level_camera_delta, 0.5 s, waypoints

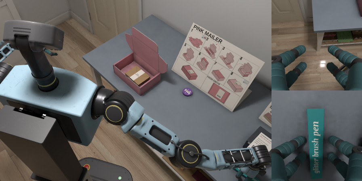R 440 1160 406, 7 100 7, 69 -10 72, 42, tips 19 -29 131, 19 29 131, -19 29 131, -19 -29 131. L -494 1013 1073, 47 81 36, 60 0 -80, 39, tips 19 28 131, 19 -28 131, -19 -28 131, -19 28 131. Base. Camera 1981, -3 80 60, 100 4 0

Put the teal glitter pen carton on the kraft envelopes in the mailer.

R500500500500500500482t500510500i500490499m500490499r500510500 L500500500500500500501t500500500i500500500m500500500r500500500 B500500500
